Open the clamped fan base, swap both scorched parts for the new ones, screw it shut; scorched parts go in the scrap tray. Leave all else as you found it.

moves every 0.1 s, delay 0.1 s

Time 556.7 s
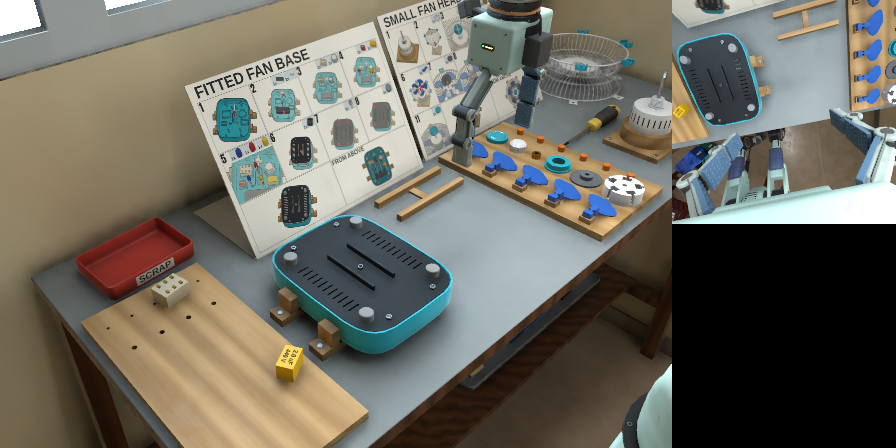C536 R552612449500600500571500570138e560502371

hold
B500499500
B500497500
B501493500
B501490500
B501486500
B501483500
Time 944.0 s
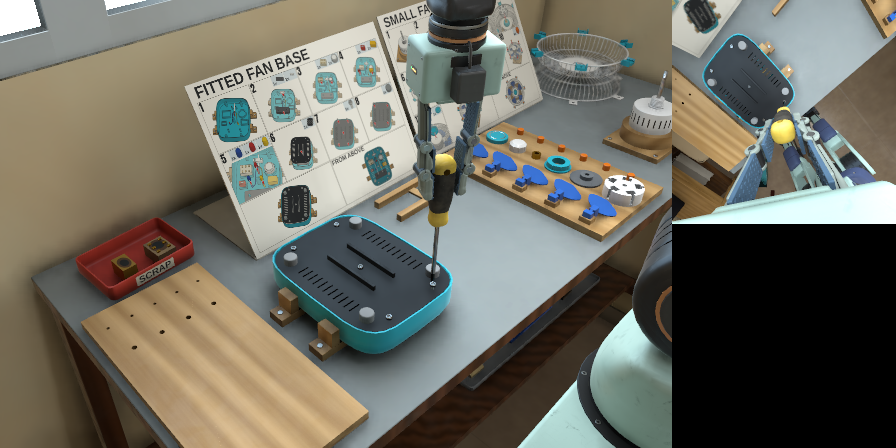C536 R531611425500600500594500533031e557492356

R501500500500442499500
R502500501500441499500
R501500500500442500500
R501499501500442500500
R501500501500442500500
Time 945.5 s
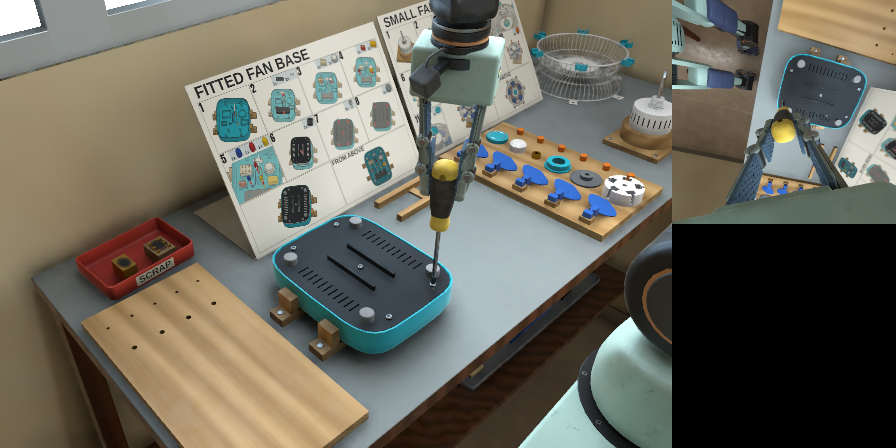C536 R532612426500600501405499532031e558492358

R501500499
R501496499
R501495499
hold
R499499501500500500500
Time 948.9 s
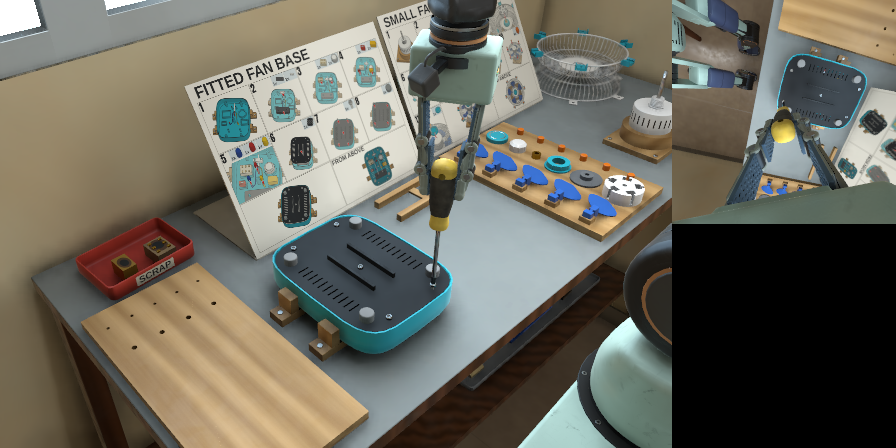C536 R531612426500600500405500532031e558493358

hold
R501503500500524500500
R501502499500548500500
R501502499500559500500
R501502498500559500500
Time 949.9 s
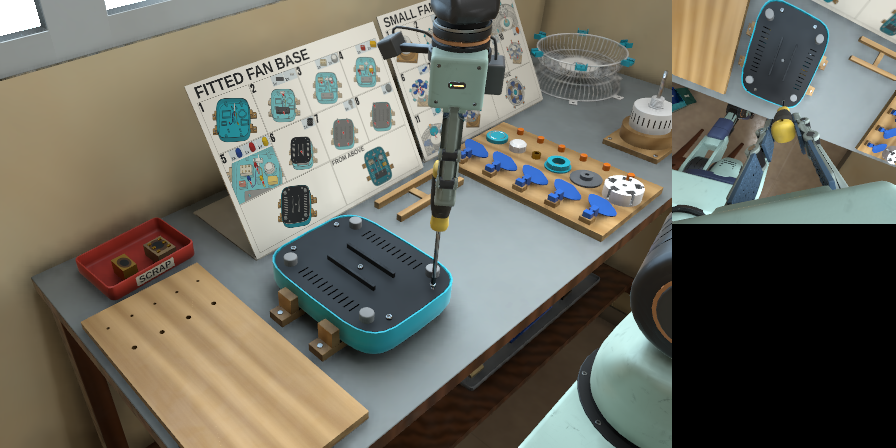C536 R532612425500600500529500596031e557493357

R499502499500558500500
R499502499500558500500
R499502499501560500500
R499502499501560500500
R499502500500558500500
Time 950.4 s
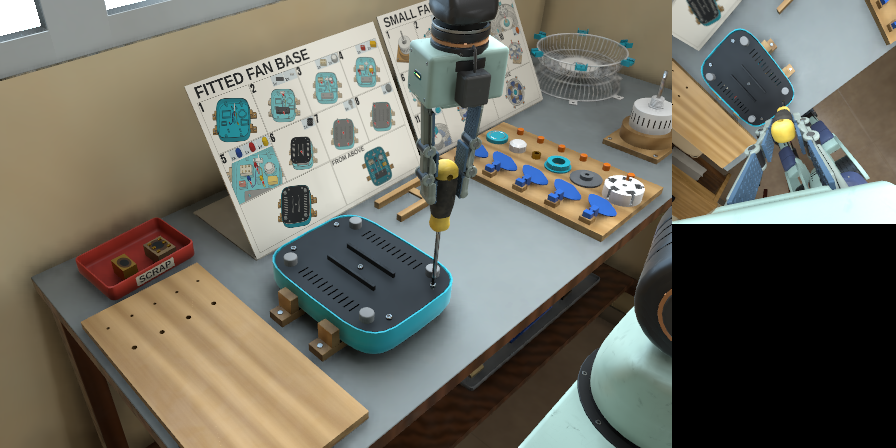C536 R531612424500600500600500508031e556493356

R499502500500558500500
R498502500500558500500
R498502500501559500500e492501498
R499502501500559500500
R499502501500559500500
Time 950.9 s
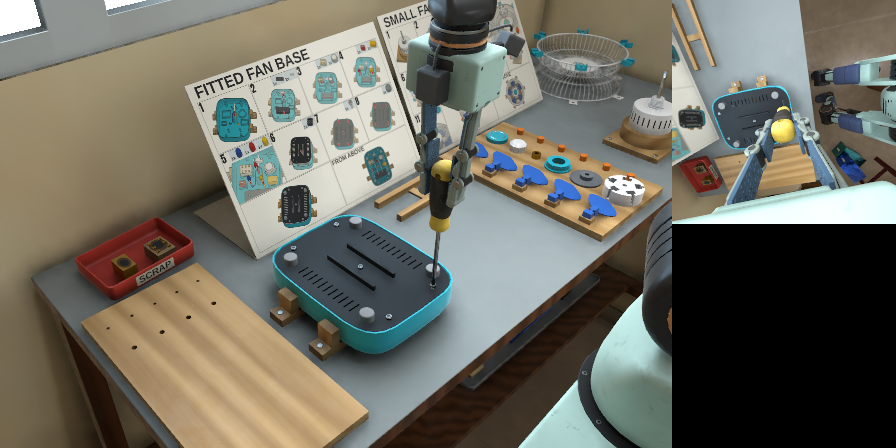C536 R531612425499600500554500416031e553493355

R500502502500559500500
R500502502500558500500
R500501501500555499500
R500498500500534499500
R500495500500509500500
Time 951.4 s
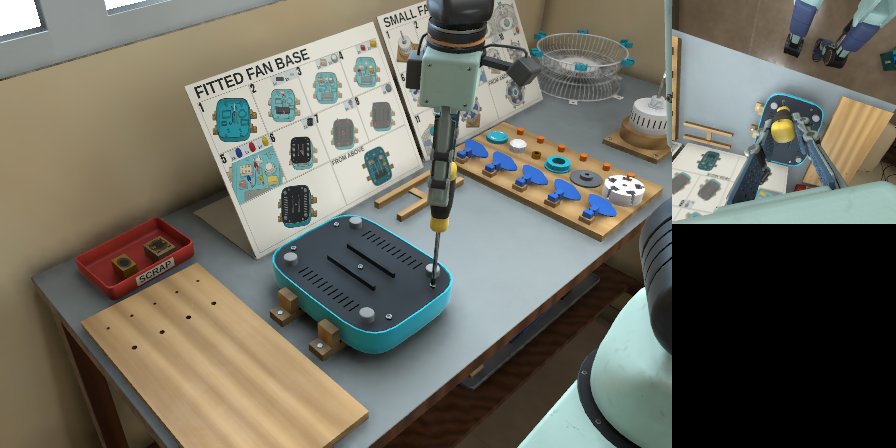C536 R530612425500600500465500406031e550493355

R500494499500479500500
R500497499500455500500
R500500499500443499500
R500500499500442500500
R501499498500442500500
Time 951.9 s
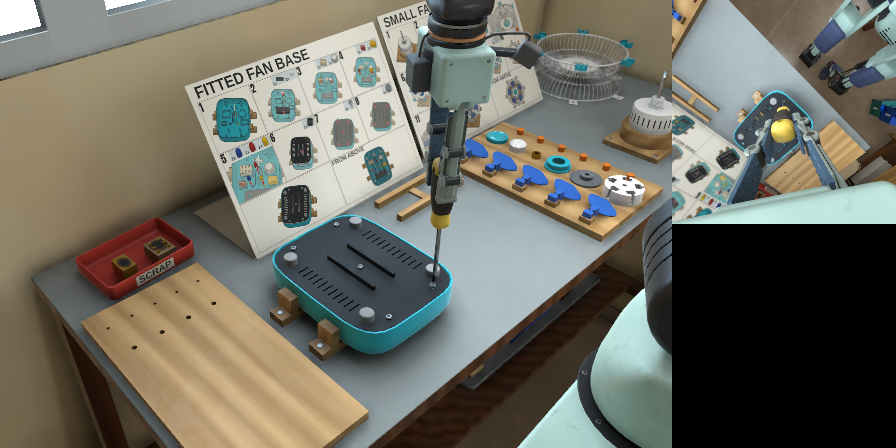C536 R530611425500600500528500404031e553493355

R502499498500442500500
R501500499500443500500
R501500500499442500500
R502500500499441500500
R502500501500441500500
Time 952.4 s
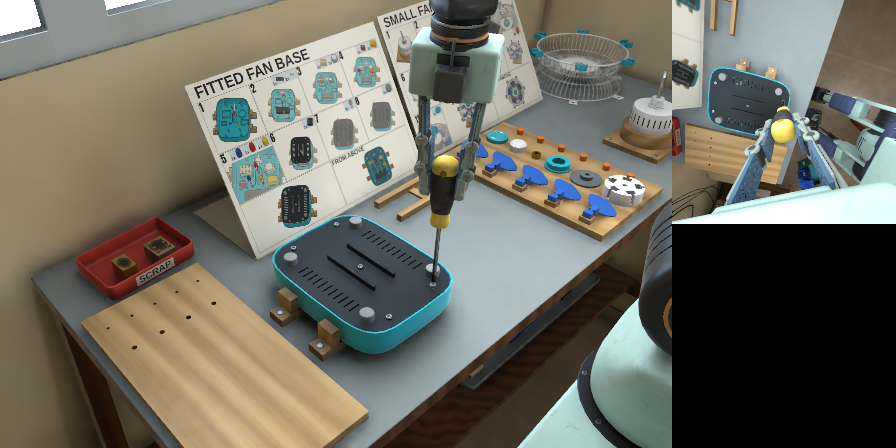C536 R531611424500600499598500480031e556492355

R502500501501443500500
R501500501500442500500
R501500501500442499500
R501500501500441499500
R501499501500442500500
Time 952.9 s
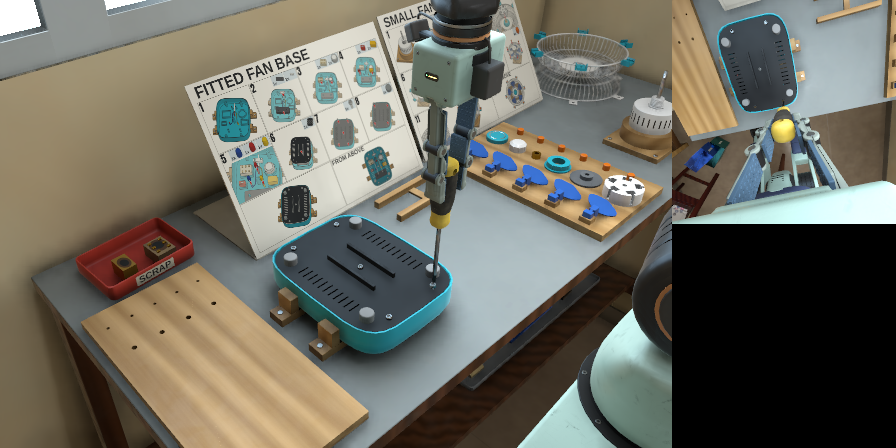C536 R532611425500600500563500577031e557492356

R500499502500443500500
R499500502500441500500
R499500502500441500500
R500500501500443500500
R499500501500442500500
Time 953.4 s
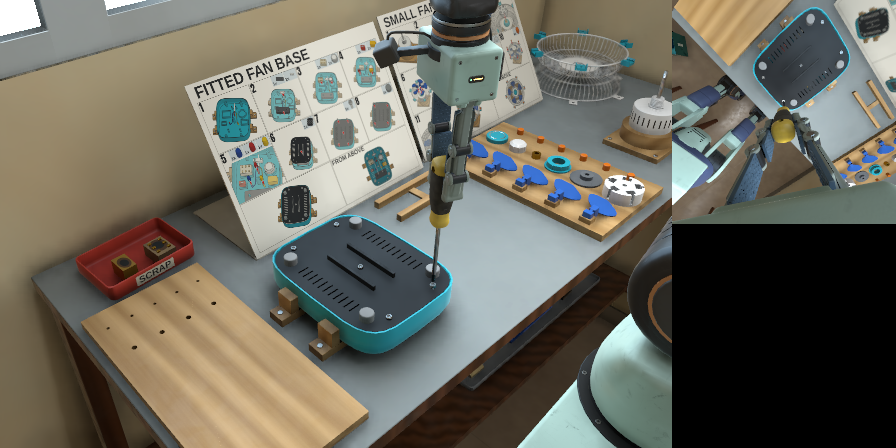C536 R532611426500600500461500592031e558492357

R499501501500442500500
R499502501500446500500
R499504500500467500500
R499506500500487500500
R500504500
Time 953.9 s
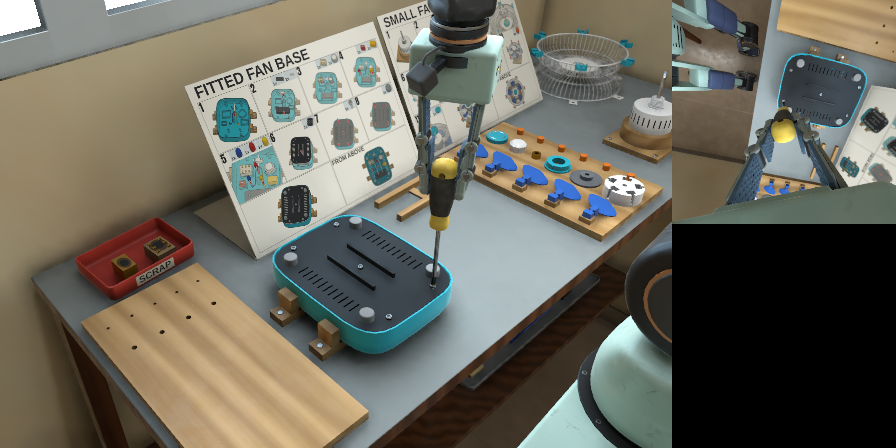C536 R531612426500600500406500533031e558492358

hold
hold
R501502500500525500500
R501502499500549500500e495501497
R501502499500557500500
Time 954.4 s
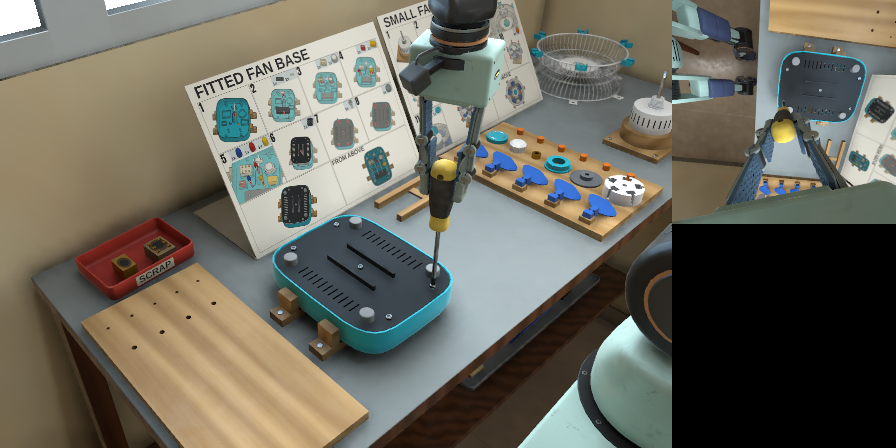C536 R532612426500600500422500562031e557493358

R501502499501559500500
R501502499500559500500
R501502499500559500500
R500502498500559500500
R500502498501559500500
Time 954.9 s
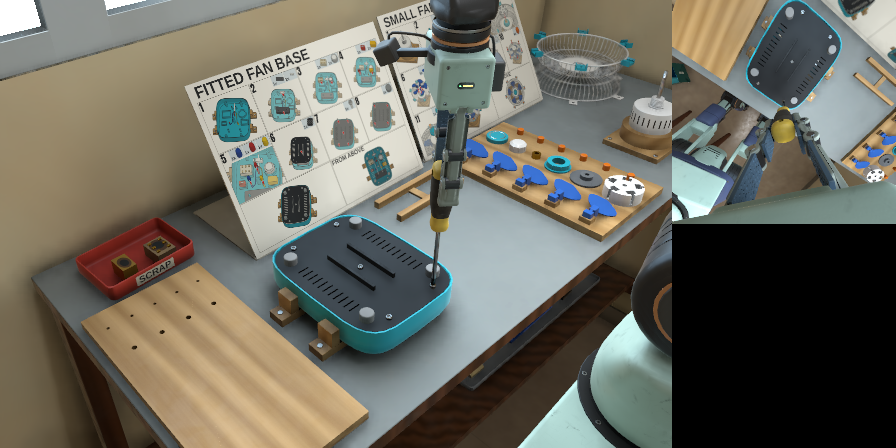C536 R532612425500600500517500599031e556493357

R500502499500560500500
R500502499500559500500
R499502499500559500500
R499502499501559500500
R499502499500559500500
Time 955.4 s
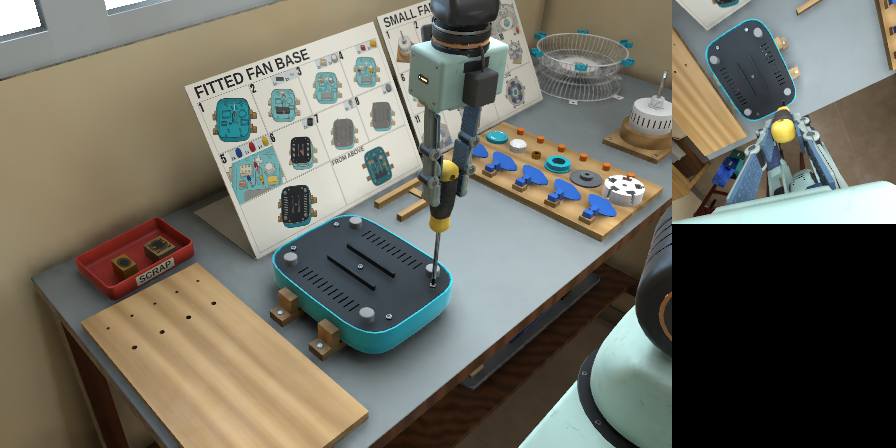C536 R532612425500600500591500540031e555493356

R499502500500560500500e492501498
R499502500500560500500
R498502500500560500500
R499502501500558500500
R499502501500559500500
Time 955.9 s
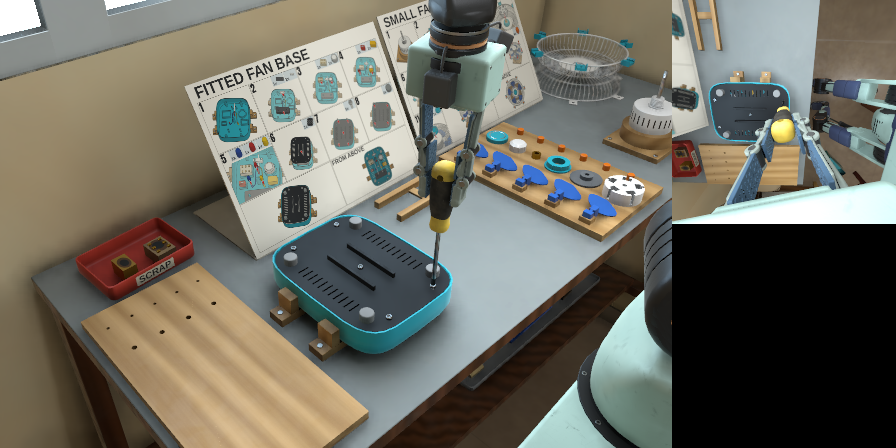C536 R531612425499600500578500438031e553493355

R499502501500560500500
R499502501500560500500
R500502501500558500500e485503496
R500501501500555499500
R500498500500535499500
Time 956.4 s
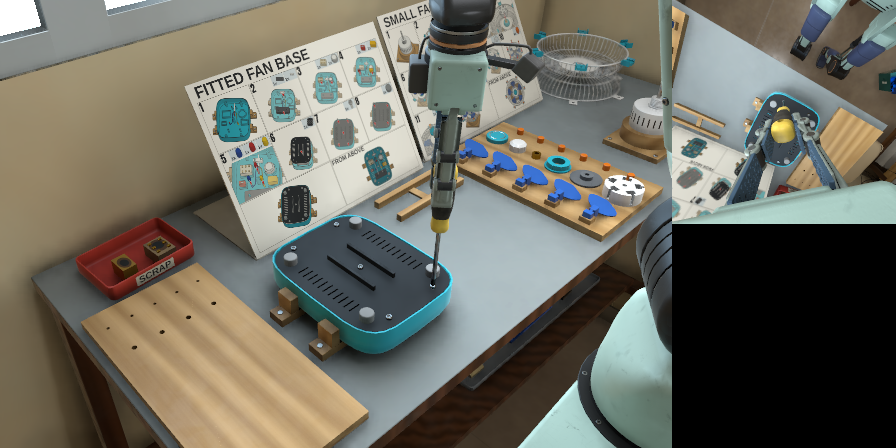C536 R531613425499600500482500402031e548494354

R500495500500510499500
R500495499500478500500
R499497499500454500500
R501499499500445500500
R501499499500442500500
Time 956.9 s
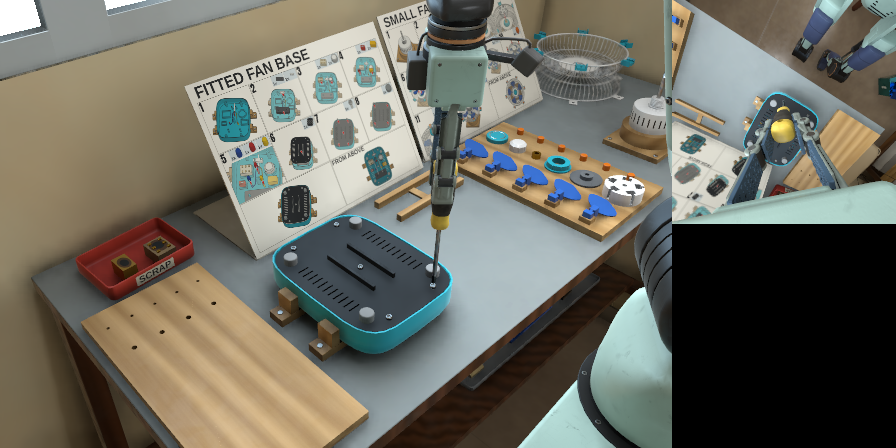C536 R530611425500600500507500400031e549493353

R501500499500442500500
R501500499500442500500
R501500499499442500500
R502499500500443500500
R502500500500443500500
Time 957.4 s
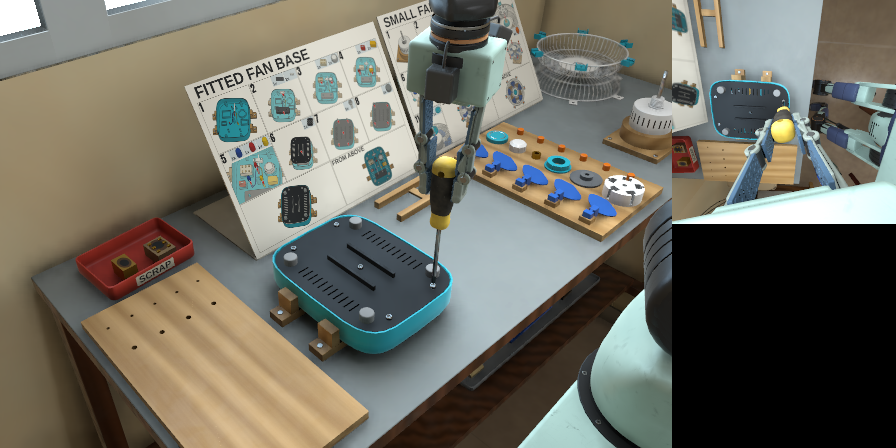C536 R531611424499600500591500459031e554493355

R502500500500442499500
R501500501500441499500
R501499501500443500500
R502499501500442500500
R501500501500443500500
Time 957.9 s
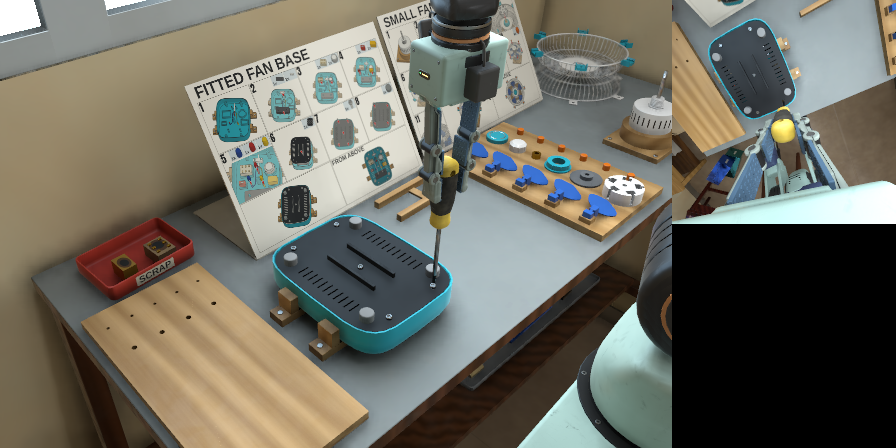C536 R532611425500600500579500562031e556492356

R500500502500442500500
R500500502500441500500
R500500502500442500500
R499500502500443500500
R499500501500441500500
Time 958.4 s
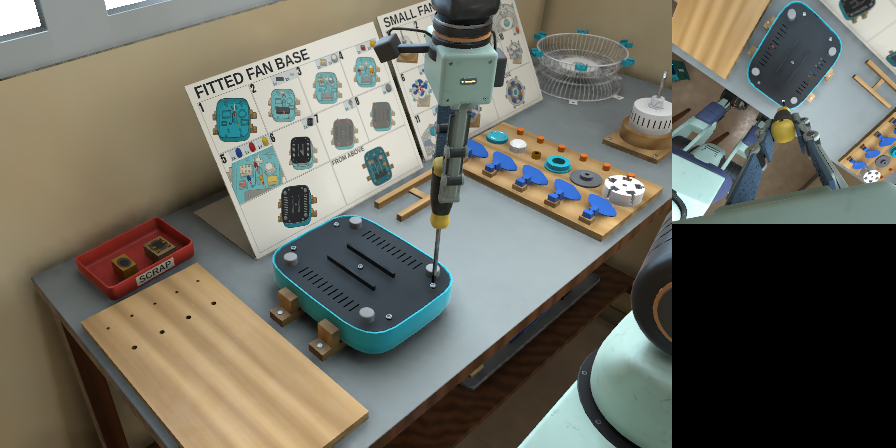C536 R532611426500600500473500596031e557492357

R499500501500441500500
R499500501501442500500
R499502501501445500500
R499504500500467500500
R500506499
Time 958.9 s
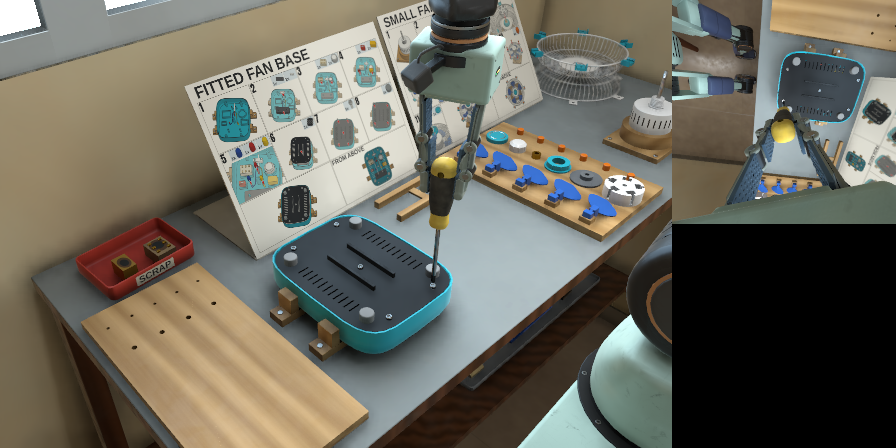C536 R531612426500600501407500536031e557492357

R500504499500498500500
hold
hold
hold
R500502500500525500500
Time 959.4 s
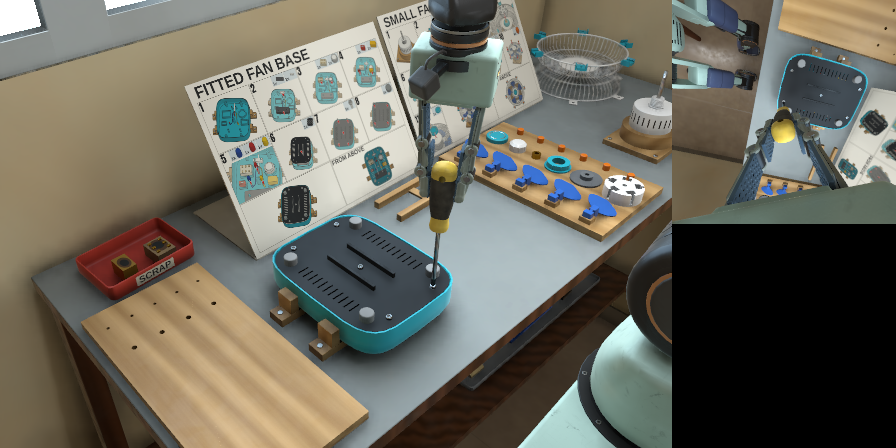C536 R531613426500600500405500532031e557493358

R501502500500549500500e494501499
R501502500500557500500
R501502499500558500500
R501502499500560500500
R501502499500560500500
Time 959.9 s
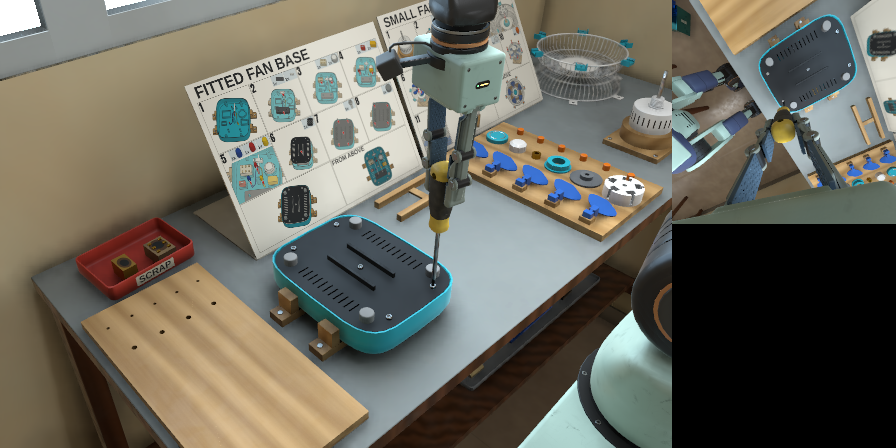C536 R532613426500600500475500597031e555493357

R500502499500559500500
R500502498501559500500
R500502498501560500500
R500502499500559500500
R500502500500559500500e492501498
